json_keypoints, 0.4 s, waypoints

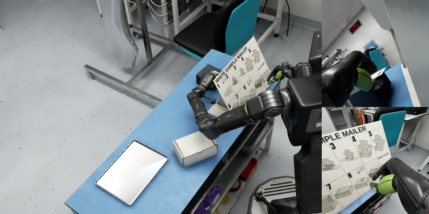R 391 95 172, 7 61 -79, 99 -12 0, 0, tips 15 37 125, 16 57 125, 6 43 74, -10 40 66, -22 39 59. L 551 343 84, 60 -52 -61, -46 40 -79, 18, tips 15 -24 124, 15 -70 125, 6 -43 74, -10 -40 66, -22 -39 60. Base. Camera -999 680 1593, 68 0 -73, -11 -99 -11
{"right": {"points": [382.6, 20.8, 266.5, 381.4, 95.8, 172.3, 401.2, 93.4, 172.2], "thumb": [15.3, 36.5, 124.6], "index": [16.0, 57.1, 125.4], "middle": [6.3, 43.5, 74.4], "ring": [-9.8, 40.4, 66.2], "little": [-21.5, 39.1, 59.4]}, "left": {"points": [479.2, 405.1, 157.7, 542.2, 350.3, 69.5, 559.6, 335.2, 99.2], "thumb": [15.1, -24.0, 124.1], "index": [15.5, -69.7, 125.0], "middle": [6.4, -43.4, 74.1], "ring": [-9.9, -40.1, 66.0], "little": [-21.6, -38.8, 59.8]}, "base": [0.0, 0.0, 0.000]}

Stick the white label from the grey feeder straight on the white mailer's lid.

{"right": {"points": [382.1, 20.9, 266.6, 380.9, 95.9, 172.5, 400.8, 93.4, 172.4], "thumb": [15.4, 36.2, 124.7], "index": [15.8, 57.3, 125.9], "middle": [6.3, 43.4, 74.4], "ring": [-9.8, 40.5, 66.3], "little": [-21.5, 39.3, 59.4]}, "left": {"points": [491.4, 394.2, 155.7, 554.5, 339.6, 67.5, 571.8, 324.7, 97.0], "thumb": [15.1, -24.4, 124.3], "index": [15.2, -69.8, 125.5], "middle": [5.9, -43.4, 74.3], "ring": [-10.0, -40.2, 65.7], "little": [-21.4, -38.9, 59.7]}}
